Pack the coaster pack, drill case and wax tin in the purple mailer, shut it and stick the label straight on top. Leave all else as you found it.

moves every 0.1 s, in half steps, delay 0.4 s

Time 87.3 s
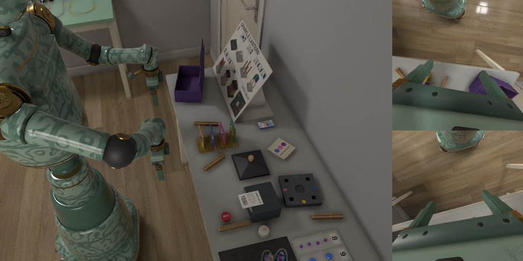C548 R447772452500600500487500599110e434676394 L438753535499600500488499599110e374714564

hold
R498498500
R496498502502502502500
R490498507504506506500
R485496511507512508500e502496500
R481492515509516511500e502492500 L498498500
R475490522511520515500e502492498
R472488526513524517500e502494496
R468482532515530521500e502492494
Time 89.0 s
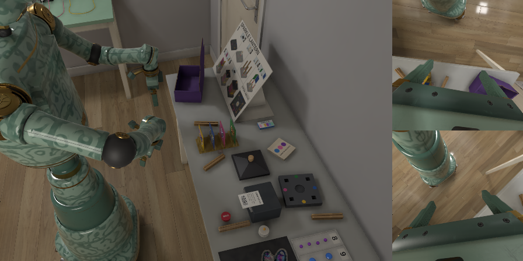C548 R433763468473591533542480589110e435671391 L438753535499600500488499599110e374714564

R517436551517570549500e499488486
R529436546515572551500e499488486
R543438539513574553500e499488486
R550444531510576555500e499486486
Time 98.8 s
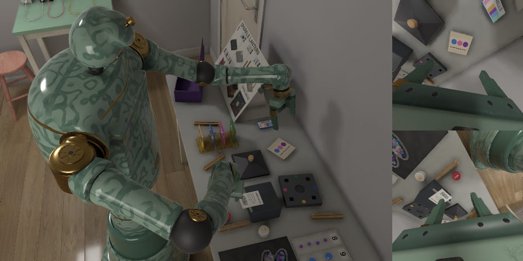C548 R509758405505597526402500519061e484669332 L574758493518597482570500571110e492705512

R500540500e504550494 L500540500e502546504
R498540500e504548494 L498540500e502546506
R498538500e504548494 L498538500e501544508
R500536500e504546494 L500536500e503544508
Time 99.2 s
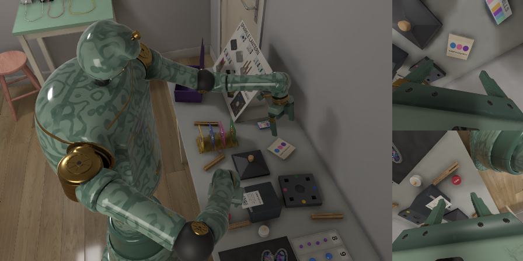C548 R509767405504597526402499519061e484680330 L574767493518597482570500571110e492715513

R500538500e506548494 L500536500e503544508
R500538500e506548494 L500538500e503544508
R498538500e504550494 L498538500e503544510
R498534500e505548492 L498532500e503542512
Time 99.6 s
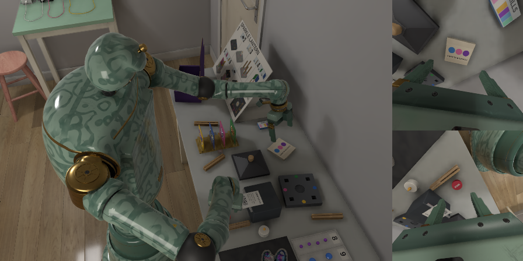C548 R509777405504597526402499519061e485694329 L574777493518597482570500571110e493728514

R500522500500500498500e505542492 L500522500e503538516
R500508500e501526492 Le503520512
hold
L498496500
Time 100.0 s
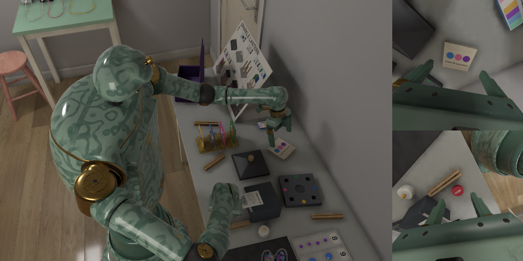C548 R509785405504597526402499519061e487705327 L574785493518597482570500571110e493737517

hold
hold
R501514508 L502516498
R501528516 L504530494
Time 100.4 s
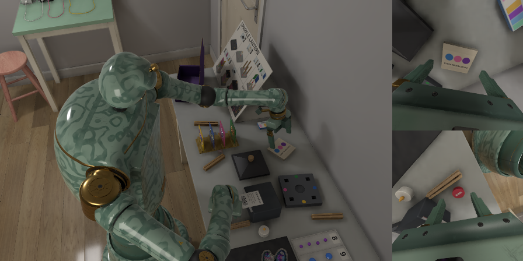C548 R509786405505597526402500519061e487708326 L574786493518597482570500571110e494740518

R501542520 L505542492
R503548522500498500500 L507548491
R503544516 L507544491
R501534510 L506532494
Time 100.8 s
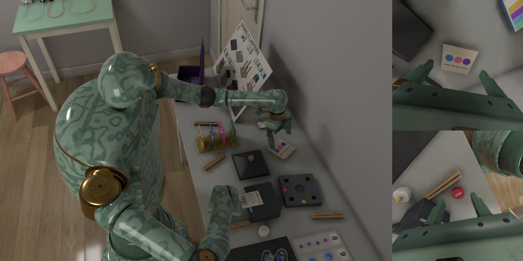C548 R509789407505597526402500519061e487710328 L575790493518597482570500571110e494740517

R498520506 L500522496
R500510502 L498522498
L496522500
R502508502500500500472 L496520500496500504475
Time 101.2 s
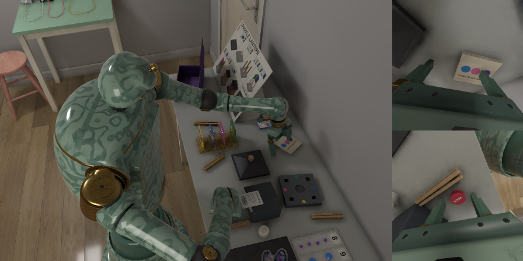C548 R510798410504597526402499518061e488715332 L577797491519597482570499571110e495741513

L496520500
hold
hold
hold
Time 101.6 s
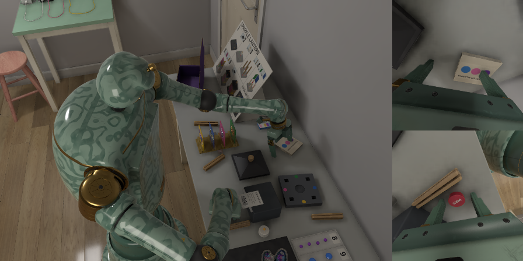C548 R509799411504597526402500518060e488717333 L577797491521596484570496571110e495741513

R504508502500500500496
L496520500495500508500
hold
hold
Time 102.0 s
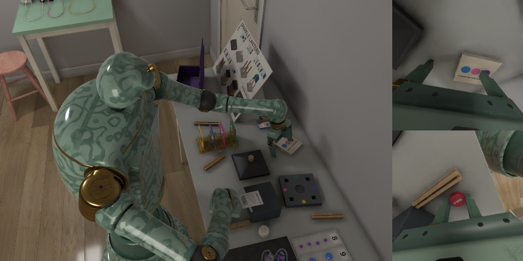C548 R509799411504597526402500518036e488717333 L577797491522596484570496571102e494742513

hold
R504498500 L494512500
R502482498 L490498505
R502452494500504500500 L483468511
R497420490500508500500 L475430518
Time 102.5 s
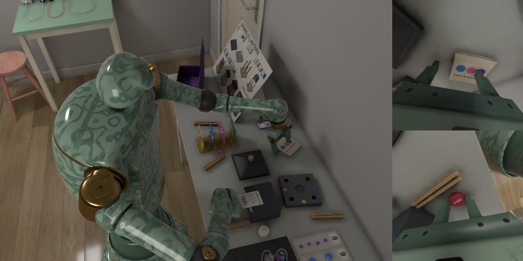C548 R509799411504597526402500518036e488717333 L577797491521596484570496571085e495741513

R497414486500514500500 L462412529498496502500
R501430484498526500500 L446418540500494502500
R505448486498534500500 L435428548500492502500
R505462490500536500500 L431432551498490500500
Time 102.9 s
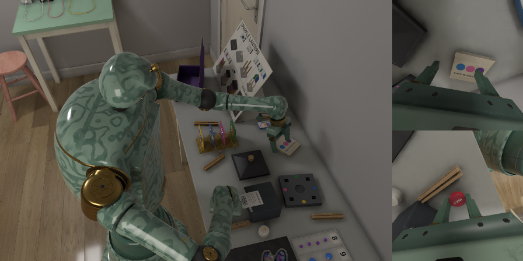C548 R510789410506596526402500521036e488711330 L574790493519597482570499571085e493741518

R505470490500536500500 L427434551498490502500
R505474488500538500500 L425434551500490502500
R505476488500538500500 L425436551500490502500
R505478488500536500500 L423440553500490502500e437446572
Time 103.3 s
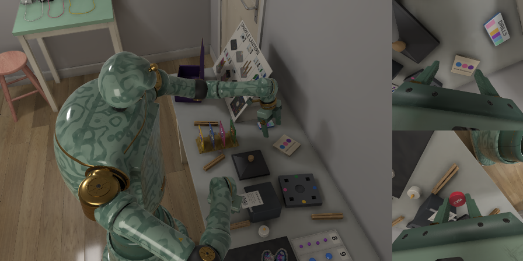C548 R510777406511597523410500543036e488702326 L562774503521596483565499576085e483738533

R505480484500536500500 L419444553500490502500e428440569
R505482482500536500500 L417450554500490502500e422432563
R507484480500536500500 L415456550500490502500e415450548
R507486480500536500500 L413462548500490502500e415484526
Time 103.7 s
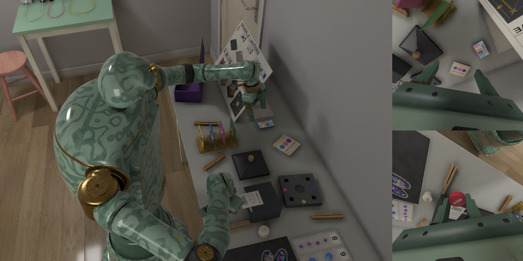C548 R512772404517597520423500564036e488699325 L548762513522596485560499580085e474731546

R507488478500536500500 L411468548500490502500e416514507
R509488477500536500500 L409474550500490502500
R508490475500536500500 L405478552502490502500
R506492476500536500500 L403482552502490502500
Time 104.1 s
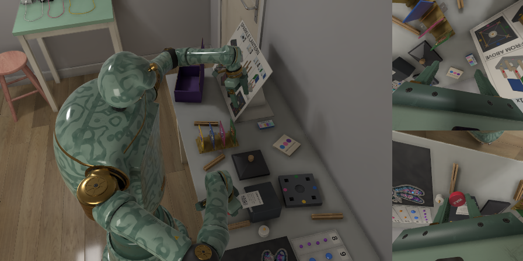C548 R513768399522597514447500585036e487694324 L528751525523596486552500585085e452720560

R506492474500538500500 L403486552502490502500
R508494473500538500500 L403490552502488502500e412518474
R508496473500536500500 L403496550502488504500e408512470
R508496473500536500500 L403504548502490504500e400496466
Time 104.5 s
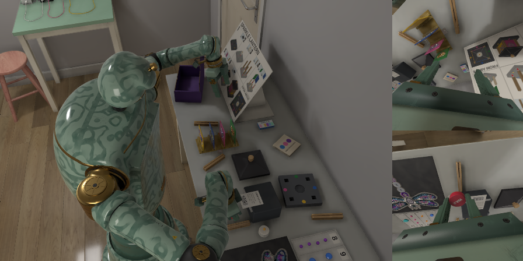C548 R515766395525597508469500595036e486692323 L511746535524596487546500589085e437725559

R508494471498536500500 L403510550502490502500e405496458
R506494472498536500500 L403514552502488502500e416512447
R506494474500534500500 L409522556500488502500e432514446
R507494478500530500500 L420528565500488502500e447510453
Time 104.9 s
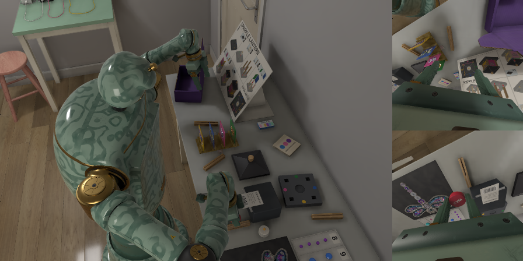C548 R517765388526597500500500600036e485689321 L488745548525596490537500593085e412729551

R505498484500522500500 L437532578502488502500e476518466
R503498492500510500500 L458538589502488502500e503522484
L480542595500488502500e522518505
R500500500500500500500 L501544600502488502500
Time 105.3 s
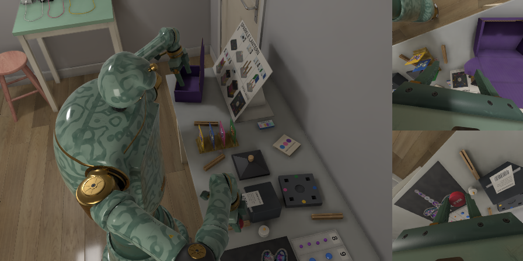C548 R518764382525597493526500597036e485687321 L469749560526596492529500596085e397732540

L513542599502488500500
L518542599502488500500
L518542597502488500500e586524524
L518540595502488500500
